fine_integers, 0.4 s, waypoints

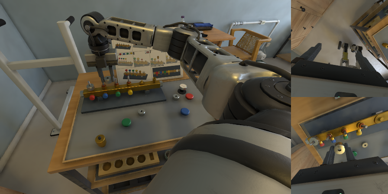R 520 -271 959, -1 0 -100, -64 -77 0, 31. L 364 275 1073, 0 0 -100, 0 -100 0, 110. Base. Head -47 43. Camera 97 -60 1269, 50 -53 -69, -73 -69 0
51993,-27145,95862,29558,-10618,-121,3133,36426,27514,107319,31414,14,20,11000,0,0,0,-8145,7561

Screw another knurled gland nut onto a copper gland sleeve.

56102,-26476,96661,31400,769,-24,2535,36423,27522,107296,31411,13,10,11000,-3,1,0,-8141,7561
